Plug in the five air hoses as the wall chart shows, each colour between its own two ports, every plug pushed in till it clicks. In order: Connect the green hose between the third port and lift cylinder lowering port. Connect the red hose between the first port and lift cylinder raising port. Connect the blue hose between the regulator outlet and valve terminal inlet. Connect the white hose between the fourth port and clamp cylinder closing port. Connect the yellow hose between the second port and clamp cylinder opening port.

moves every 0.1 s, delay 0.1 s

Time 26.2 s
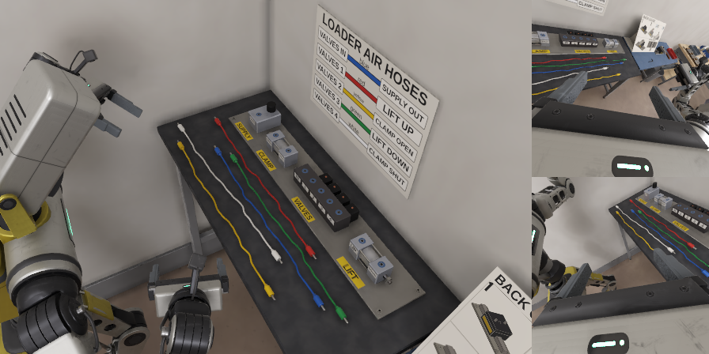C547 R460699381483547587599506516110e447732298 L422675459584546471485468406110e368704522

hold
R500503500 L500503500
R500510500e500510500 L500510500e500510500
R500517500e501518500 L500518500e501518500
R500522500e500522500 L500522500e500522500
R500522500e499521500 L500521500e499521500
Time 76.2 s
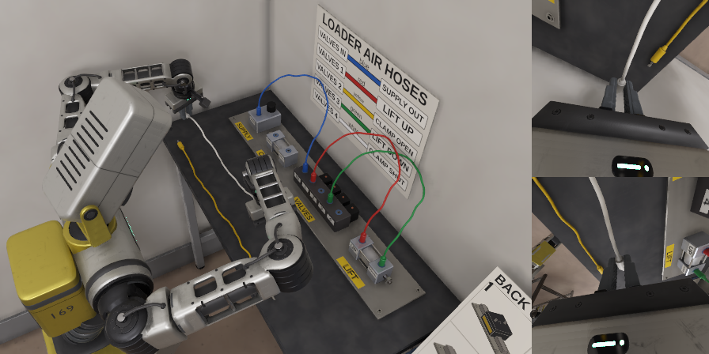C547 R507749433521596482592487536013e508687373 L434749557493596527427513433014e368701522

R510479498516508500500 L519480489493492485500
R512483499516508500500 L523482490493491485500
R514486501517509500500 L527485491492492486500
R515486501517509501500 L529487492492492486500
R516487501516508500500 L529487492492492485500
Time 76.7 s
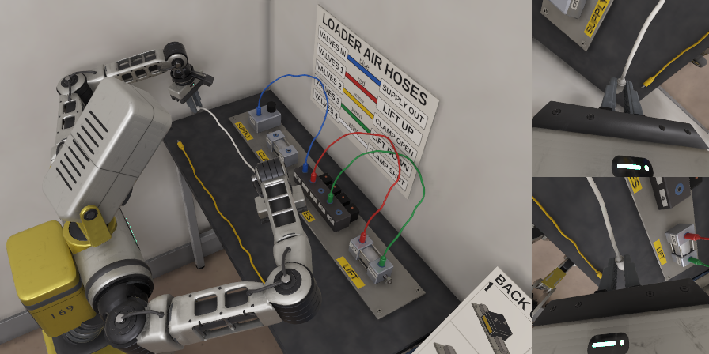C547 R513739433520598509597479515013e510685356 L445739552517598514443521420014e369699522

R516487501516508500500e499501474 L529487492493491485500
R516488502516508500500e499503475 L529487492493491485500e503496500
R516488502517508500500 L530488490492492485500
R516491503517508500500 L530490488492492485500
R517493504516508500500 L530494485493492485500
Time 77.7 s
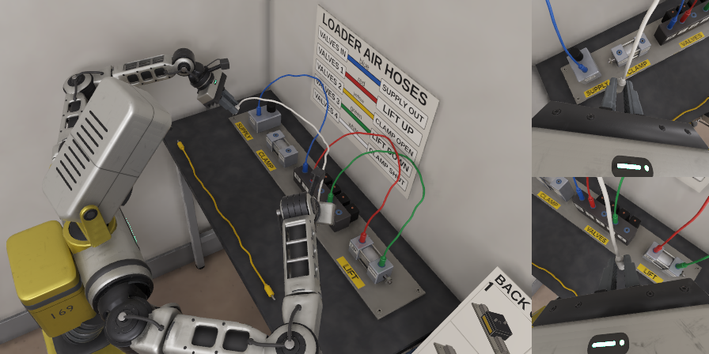C547 R531729437530576558595484472013e510694333 L478729538565576502484516402014e373700523

R518505525517508500500 L541505478492492486500e517501502
R517506528517508500500 L543506478493492486500e523500502
R516507528516508500500 L543507479494492486500e525500501
R517512525512507500500e503517516 L538513483494493488500e527505501
R517518522508505500500e504516518 L534518488496496492500e526509500
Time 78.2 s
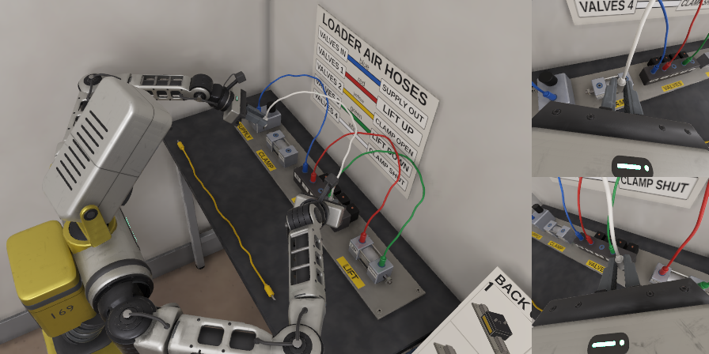C547 R540732450539556573589496455013e512703338 L500732526582556504502504400014e383700524

R516523519505502499500e503516518 L529523494498498496500e527509499
R515527516 L524526498e524510498
R512522511 L517523500e518509498
R508515507 L511515501e512505498
R503508503 L505507500e506502499
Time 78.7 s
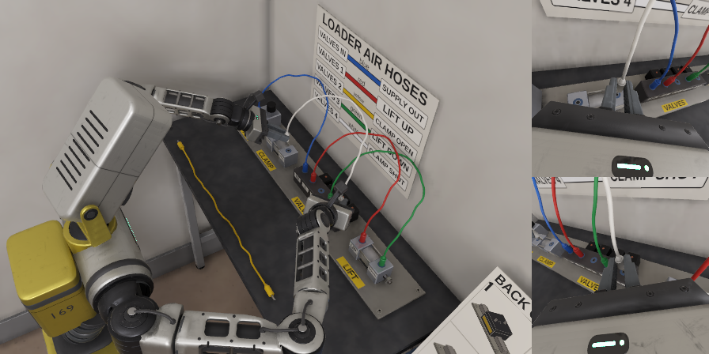C547 R548744459542550576587500451013e513710347 L515744522586550505506499400014e396705523

Le501501500
hold
hold
hold
hold
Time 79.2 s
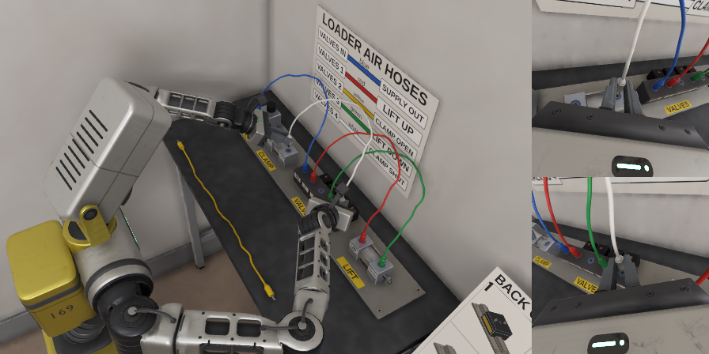C547 R549746460542550576587500451013e513712348 L516746522586550505506500400014e398706523

hold
R498503501 L499503499500500502500
R497507502501500500500 L499507498501500504500
R497509502 L500509499
R499509501 L500510500500500502500
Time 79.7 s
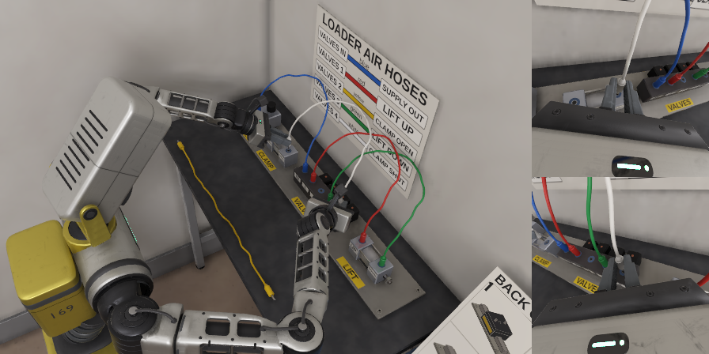C547 R548748461542549576587500451013e513713348 L516748522585553506506501400014e398706522

R500510500 L499511500
R500512500 L500512500
R500515500499500501500 L499516501
R501519500 L499520501
R500519500498500502500 L499520501500500503500
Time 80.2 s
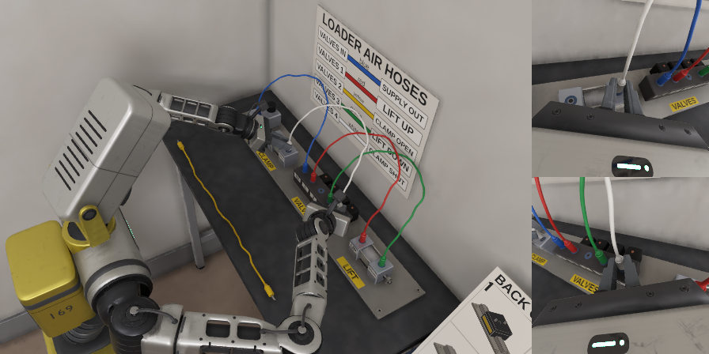C547 R548752461543548577587500451013e513716349 L517751522585552505506500400014e399708522

R501521501 L499522501500499505500
R501521501
R500516500
R500511500 L499511501499500504500
R500506500497501502500 L499506501e501495500
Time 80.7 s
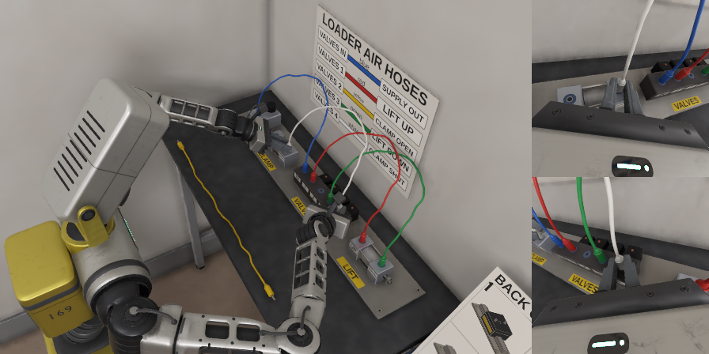C547 R548753461543547577587500451013e512718349 L516753522585552506506501400014e400709522

R500502500 L499502501499500503500e502494500
R500499500499500501500 L499500501e501496500
L498499501e500496501
hold
hold
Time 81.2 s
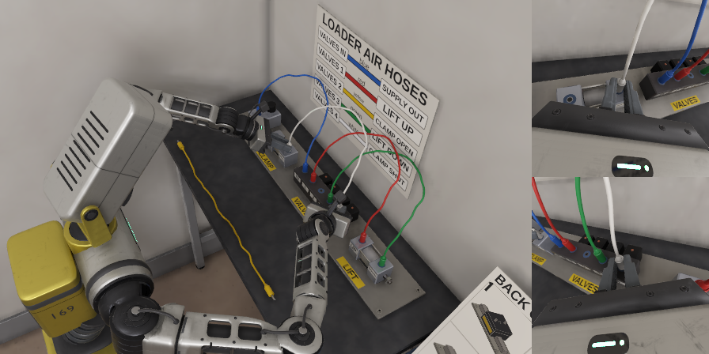C547 R548753461542549576587500451013e513717349 L517753522584554505506500400014e400708522

hold
hold
R500499499500500500510 L498499500501499500510
Re500497499
L499499500
hold
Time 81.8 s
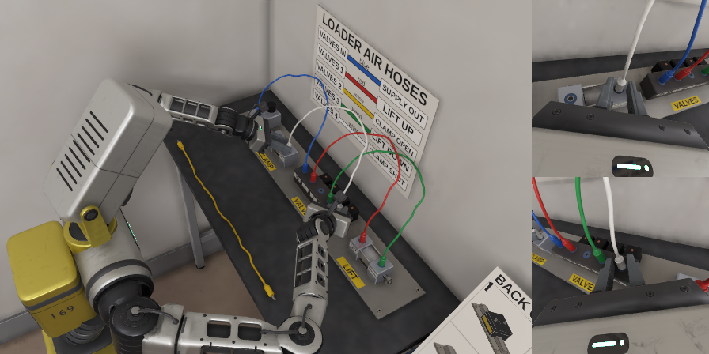C547 R548752461542549576587500451023e513717348 L516753522584553506507501400024e399707522

R499501500 L499501500
R496496495 L494496500
R493490488 L487489500500501501500
R490483479497499500500 L477481501501502502500
R487477472494497500500 L468475503503503505500
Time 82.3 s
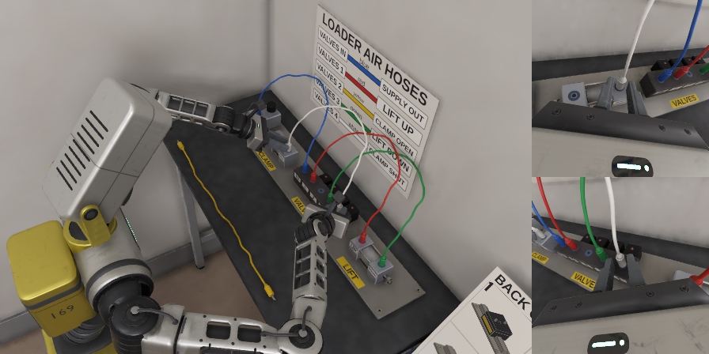C547 R547750458542549576587500451023e513716346 L513750522584554506506501400024e396706523

R486473467490495500500e497467473 L463472508505505509500e482490501
R486473465486493500500e495464477 L462471511506508512500e472487500
R487475467483493501500e494469482 L461473511507510513500e475487499
R485479470482492501500e494473487 L462478511508510514500e480488498
R483489475482491501500 L465489510508510515500
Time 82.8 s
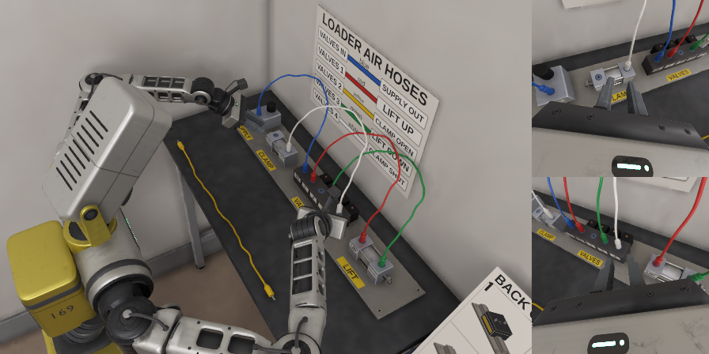C547 R540737441536564568591491460023e510700332 L494736526574567503495510401024e381699523

R481497480482491501500 L467497509508510516500
R480502484482492500500 L468503507508510516500
R480504485483492500500 L469505507508509515500
R480505485483492501500 L469505507508509515500
R480504485483492501500 L469505507508510515500
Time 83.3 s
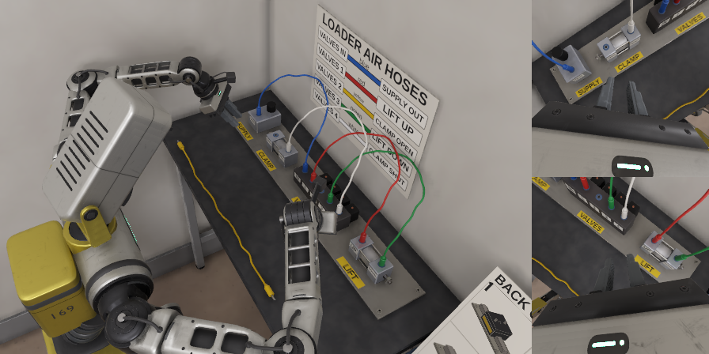C547 R530735430527583549596481479023e509693332 L476734531553585503472520406024e375697523

R480504485482492501500 L469505507508510515500
R480504485482492500500 L469505507509509515500
R480503485483492500500 L469505507509509514500
R481503485483492501500e499486513 L469505507508509514500
R481504485483492501500 L470505508508509515500
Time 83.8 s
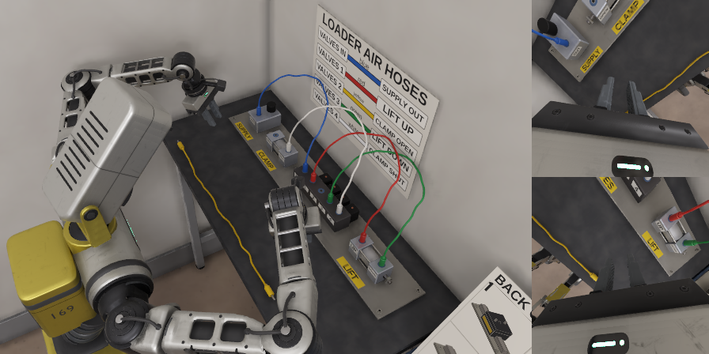C547 R519737422521595523598479501023e509687337 L458737534530595510450524417024e371697522

R482506486483492500500 L471507507508509515500
R484512487483492500500 L474513506508509515500
R485518488483492501500 L477518506508509515500
R486522489482492501500 L479522505508509515500
R488523490483492500500 L480523504508510515500
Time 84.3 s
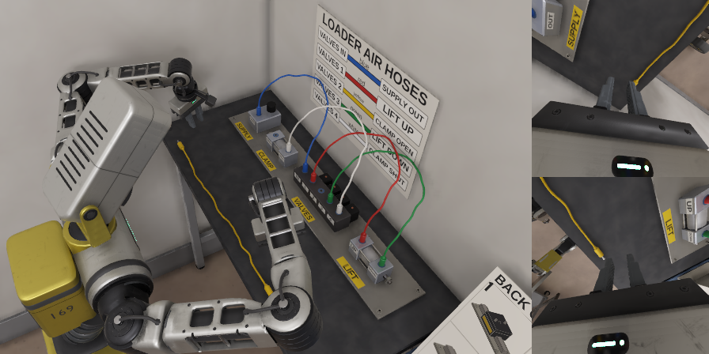C547 R509742414519598495596483522023e509683346 L443742538505598521431519431024e369698522

R488524491483492500500 L481524504508510515500
R488524491483492501500 L481524504508509514500
R488523491483492500500 L482523504508509514500
R489521491484493500500 L482521504508508513500
R492516494488495500500 L487516503506507510500e502499500
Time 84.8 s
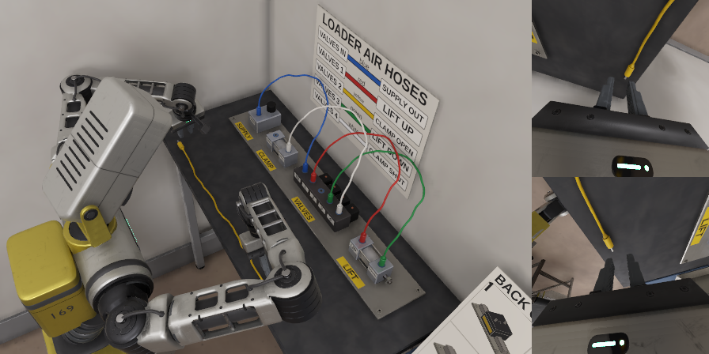C547 R503755409521592466591494541023e510686360 L433755540484592537416507446024e369700522

R494511496492496500500 L491511502504505507500e503497500
L496505501e503499500
R499502499 L498502500e502500500
L500500500500500500500e500501500
Le501501500
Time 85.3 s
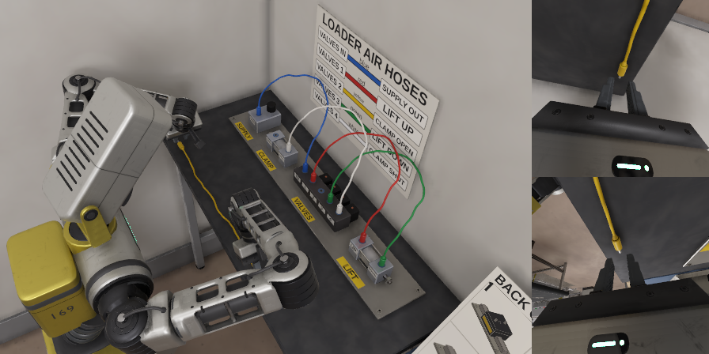C547 R500760407524587456588499547023e510689367 L429760541477587544412500453024e370700522

hold
hold
R500506501 L500506501
R499513502499500501500 L499513501
R499519502 L499519502
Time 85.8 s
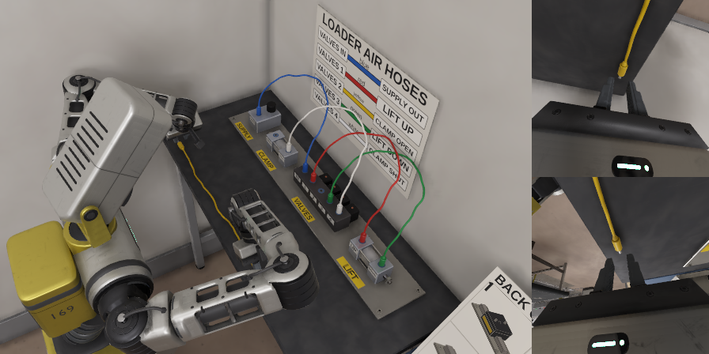C547 R500761407524587456588499547023e510690367 L429761541477587544412501453024e370701522

R499521502 L499521501
R499517501 L500516501500500501500
R499511500 L500510500
hold
hold
